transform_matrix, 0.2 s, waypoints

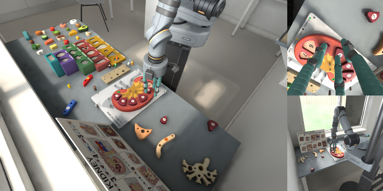R 402 41 82, 0 1 -100, 48 88 1, 43. Base. Camera 850 178 653, -56 -22 -80, -43 90 4
matrix: -0.878 0.478 0.000 0.402 0.478 0.878 0.010 0.041 0.005 0.009 -1.000 0.082; gripper: 0.043
base: 0.000 0.000 0.000

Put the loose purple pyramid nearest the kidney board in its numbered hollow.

matrix: -0.987 0.163 -0.003 0.434 0.163 0.987 0.010 0.081 0.005 0.009 -1.000 0.080; gripper: 0.041
